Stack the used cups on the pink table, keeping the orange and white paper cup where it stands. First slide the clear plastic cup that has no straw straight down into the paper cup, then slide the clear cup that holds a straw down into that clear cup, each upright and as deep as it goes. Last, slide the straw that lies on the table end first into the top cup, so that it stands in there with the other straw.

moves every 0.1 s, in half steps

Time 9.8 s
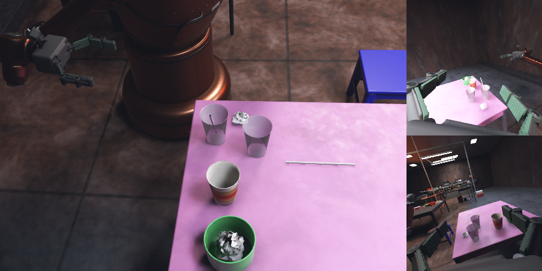C550 R424681464597507475475499403138e341724551 L552663542453507412420539546138e591737636

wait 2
R507502499
R517506499504498502500e504504486
R531512497505496503500e507508474
R545518494510494505500e511510460
R559526492511492507500e513512450
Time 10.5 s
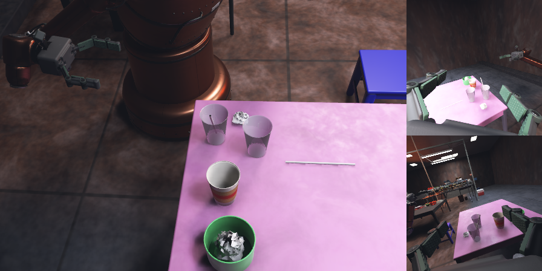C550 R428683464597509477477501403138e342726548 L552663542453507412420539546138e591737636

R573528491512490508500e518512435
R584532492513490512500e520512428
R594534491513490515500e525512418
R604534493514492517500e532508408
R610534494514494520500e537508404
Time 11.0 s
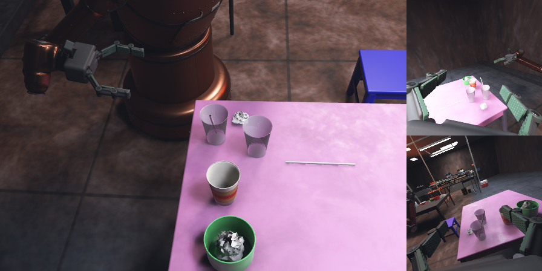C550 R446689462597519486484509402138e347728532 L552663542453507412420539546138e590737636

R614534496514496520500e543504399
R614530496512496521500e549502396
R612528497514498520500e554500397
R611524498514500520500e561498396
R608520501513504518500e567496399
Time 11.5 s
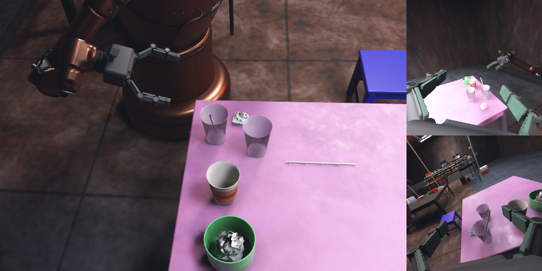C550 R470696461594534491485517403138e358729510 L552663542453507412420539546138e590737637

R607516499511508519500e572492400
R604508496510512518500e577484402
R601502493507514518500e579476402
R597500494509514516500e582470405
R594504500510512518500e586466409
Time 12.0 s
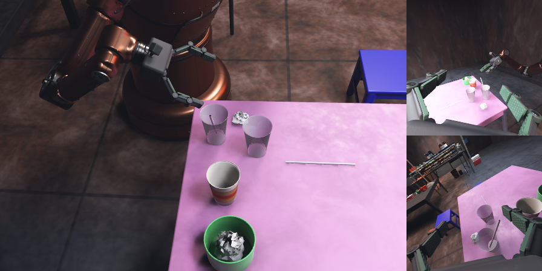C550 R493699460587547488475522406138e374726489 L552663542453507412420539546138e591737636

R588512512514508520500e588464415
R582518520517506523500e589462422
R576524528518504527500e590458427
R567526527516504528500e588454434
R559522526512506529500e586448441
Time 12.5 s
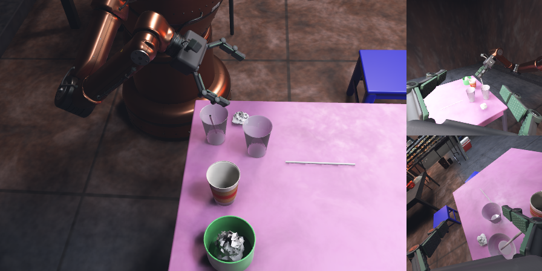C550 R510702464577563490466527410138e393717473 L552663542453507412420539546138e591737636

R549522521510508531500e580444446
R541516515506512529500e577440451
R533512509503514529500e572438455
R527508504499516527500e567436462
R520504499498518525500e561436467
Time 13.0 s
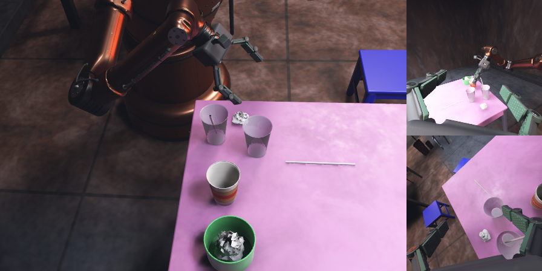C550 R519706467561578487453522415138e409705462 L552663542453507412420539546138e591737636

R515500496497518524500e555436472
R509498492495520522500e549438477
R505494488493520519500e544442481
R502490487491520518500e540446485
R501490486492518515500e534452487
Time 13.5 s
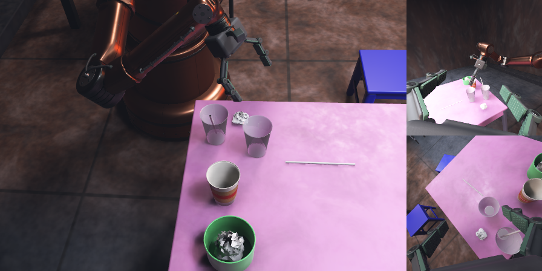C550 R521706465545586476438510422138e420692457 L552663542453507412420539546138e591737636

R498490486492516512500e526456491
R497490487492514509500e520462493
R497490490494512508500e516468494 L498498501
R498490491495510507500e515476496
Re509484498
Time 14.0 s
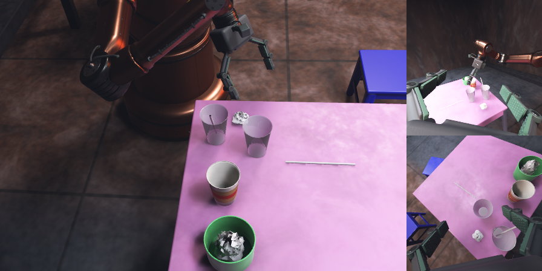C550 R521704462535588467430501429138e425684456 L552663542453507412420539546138e590737636

R499496496498504501500
hold
hold
hold
R499520490503500503464e489494499
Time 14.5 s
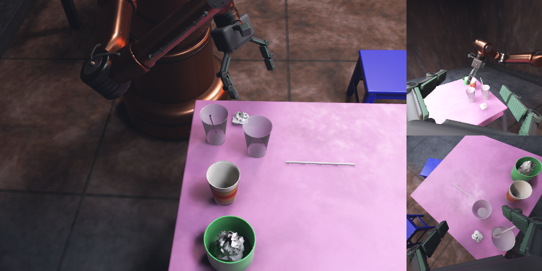C550 R521704461534588466429500430138e425683456 L552663542453507412420539546138e590737637

R500542479505500506500e480490498
R500566463508500509500
R502578459509500508500
R501582460509500508500
R501582467508500506500
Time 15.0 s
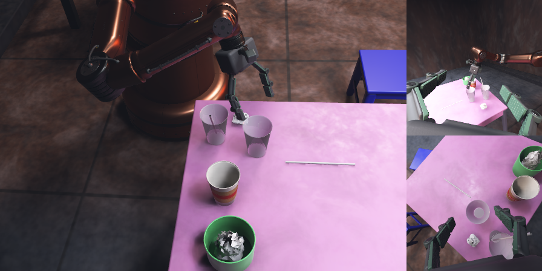C550 R521718454529591471429500430103e422685456 L552663542453507412420539546138e591737636

R500574479
R500566487503500503500
R499554493
R500542497
R500526500
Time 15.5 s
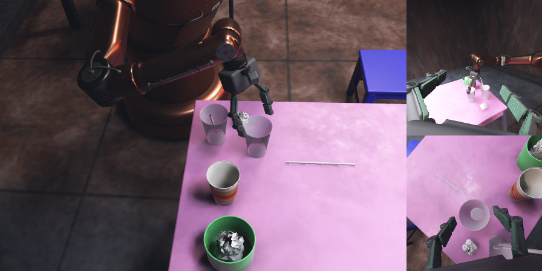C550 R521731451527592473429500430102e420691457 L552663542453507412420539546138e591737636

hold
hold
hold
hold
R500498500500500500477
hold
